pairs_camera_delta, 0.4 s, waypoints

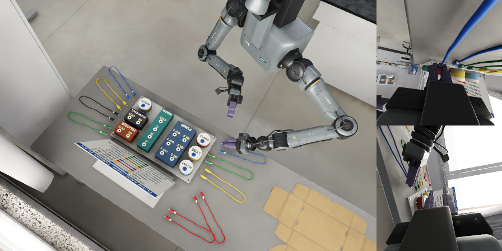R 217 -56 1522, -20 89 -42, 4 -42 -91, 20. L 201 95 1572, -81 3 58, -27 87 -42, 11. Base. Camera 2249, 4 -42 -91

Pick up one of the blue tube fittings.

R: position x=-4 y=+24 z=-11 | L: position x=+19 y=-43 z=-65 rotation rx=+0.0 ry=-1.1 rz=-2.3 grip=-11 | base forward=+0 left=+0 turn_left=+0.0
